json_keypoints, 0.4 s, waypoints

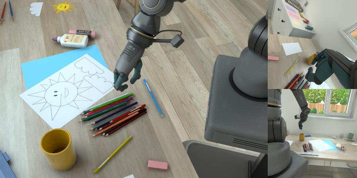R 389 181 218, -1 0 -100, 49 87 0, 5, tips 14 26 89, 15 51 90, 5 37 62. Camera 245 647 759, 18 -64 -75, -96 -26 0
{"arm": {"points": [389.4, 180.8, 337.7, 382.5, 170.5, 217.7, 394.6, 191.8, 217.7], "thumb": [14.4, 26.4, 89.1], "index": [15.3, 50.5, 89.7], "middle": [5.3, 36.5, 61.8]}}

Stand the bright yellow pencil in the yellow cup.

{"arm": {"points": [392.5, 196.9, 285.0, 391.7, 184.2, 164.9, 392.3, 212.7, 165.2], "thumb": [14.4, 24.7, 90.5], "index": [14.6, 55.0, 91.7], "middle": [5.2, 37.4, 62.5]}}
